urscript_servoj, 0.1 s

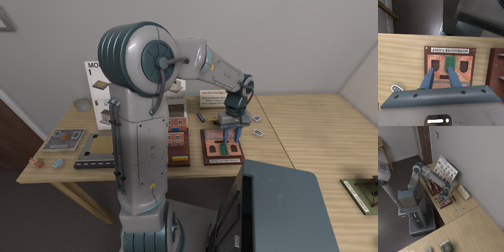R joints 74 19 -46 112 4 63 126, -119 -359 72, -8 20 -98, 92 39 1, 35. Torso joints 357. Base. Head -76 46. Camera -57 72 570, 17 -67 -72, -97 -24 0
servoj([1.2834, 0.3343, -0.7968, 1.9529, 0.0778, 1.0952, 2.1971])
rq_move(175)
set_torso([0.357])
set_base([0.000, 0.000, 0.0000])
set_head([-1.3270, 0.8042])

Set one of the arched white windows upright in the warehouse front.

servoj([1.4219, 0.4038, -0.7269, 1.8434, 0.1413, 1.0622, 1.8981])
set_base([0.000, 0.000, -0.0005])
